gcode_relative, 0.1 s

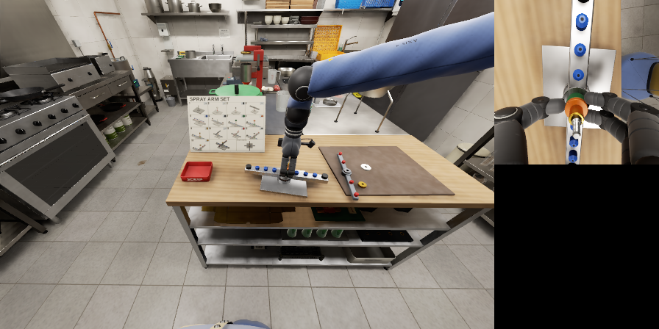R 684 -97 924, 0 0 -100, -100 8 0, 27, tips 0 -29 159, 15 21 161, -15 21 160. Base. Camera 140 6 1409, 75 9 -65, 12 -99 0

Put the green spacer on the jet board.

G91 G1 X0.0 Y0.0 Z0.0 A0.0 B0.0 C0.0 S10.0
M100 (thumb) 0.0 2.9 -1.1
M100 (index) 0.0 -2.3 -1.0
M100 (middle) 0.0 -2.3 -1.0
